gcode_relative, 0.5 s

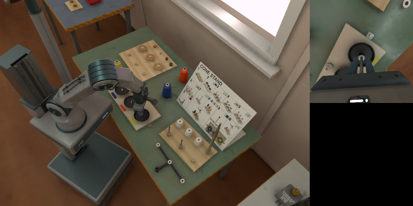R 319 278 69, 0 0 -100, 25 -97 0, 21. Base. Camera 787 -326 1236, -30 49 -82, 85 52 0

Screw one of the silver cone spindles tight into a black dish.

G91 G1 X0.2 Y-0.1 Z-0.1 A0.0 B0.0 C-7.5 S0.0
